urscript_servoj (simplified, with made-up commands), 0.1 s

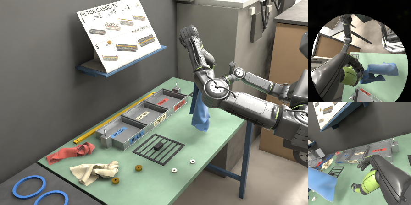R joints 29 41 -16 96 88 -53 36, 552 -177 133, 1 91 -42, 100 -1 0, 51, tips 15 14 125, 24 80 125, 6 80 125, -10 40 66, -21 39 60. L joints 105 12 -64 57 116 -108 -86, 497 30 338, 29 -9 -95, 75 63 17, 0, tips 15 -45 121, 23 -56 124, 7 -55 124, -10 -43 56, -22 -42 51. Torso joints 365. Base. Camera -14 1237 915, 48 -74 -48, -85 -52 -5
right: servoj([0.5130, 0.7216, -0.2721, 1.6788, 1.5290, -0.9202, 0.6237])
right: rq_move(121)
right: set_thumb([0.015, 0.014, 0.125])
right: set_index([0.024, 0.080, 0.125])
right: set_middle([0.006, 0.080, 0.125])
right: set_ring([-0.010, 0.040, 0.066])
right: set_little([-0.021, 0.039, 0.060])
left: servoj([1.8270, 0.2149, -1.1103, 0.9884, 2.0271, -1.8910, -1.5035])
left: rq_move(255)
left: set_thumb([0.015, -0.045, 0.121])
left: set_index([0.023, -0.056, 0.124])
left: set_middle([0.007, -0.055, 0.124])
left: set_ring([-0.010, -0.043, 0.056])
left: set_little([-0.022, -0.042, 0.051])
set_torso([0.365])
set_base([0.000, 0.000, 0.0000])

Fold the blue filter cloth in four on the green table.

right: rq_move(122)
right: set_thumb([0.015, 0.015, 0.125])
right: set_middle([0.006, 0.081, 0.125])
right: set_ring([-0.010, 0.040, 0.065])
right: set_little([-0.022, 0.039, 0.060])
left: set_thumb([0.019, -0.063, 0.112])
left: set_index([0.021, -0.045, 0.120])
left: set_middle([0.005, -0.046, 0.119])
left: set_ring([-0.010, -0.043, 0.057])
left: set_little([-0.021, -0.042, 0.051])
